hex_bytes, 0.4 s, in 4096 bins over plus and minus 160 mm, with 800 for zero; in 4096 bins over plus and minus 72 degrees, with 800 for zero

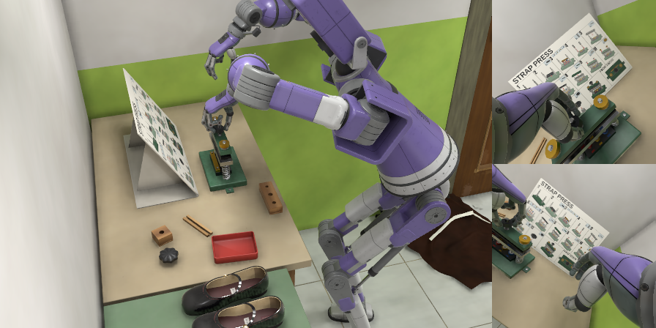R -110 933 1792, 0 100 0, -95 0 -32, 43, tips 15 18 124, 24 76 125, 6 76 126, -10 41 66. L -117 986 1536, 0 100 0, 100 0 4, 22, tips 15 -27 125, 24 -63 126, 6 -65 126, -10 -40 66. Base. Camera 1155, -2 59 80, 100 3 0

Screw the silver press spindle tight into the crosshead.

8008008008008008008C28008008008008008008008008008008008007FD7FD8067FC7FDBE8F348087487CF7F28447E78008647E38028017EA800800800
